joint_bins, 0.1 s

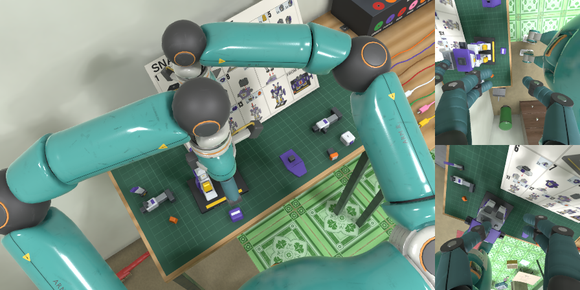R joints 138 39 -73 79 -69 103 -54, 496 15 228, -1 -1 -100, 62 -79 0, 54, tips 0 -36 145, 12 35 147, -12 35 147. L joints 149 54 -65 110 -49 102 -76, 325 35 291, 0 0 -100, -100 -9 0, 51, tips 0 35 145, 12 -34 147, -12 -34 146. Torso joints 353. Base. Camera 64 62 898, 48 -6 -88, -34 -93 -12

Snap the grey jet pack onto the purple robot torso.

126 129 127 129 127 127 127 108 128 128 128 128 128 128 128 128 128 128 128 128 127 128 128 128 104 128 128 128 128 128 128 128 128 128 128 128 128 128
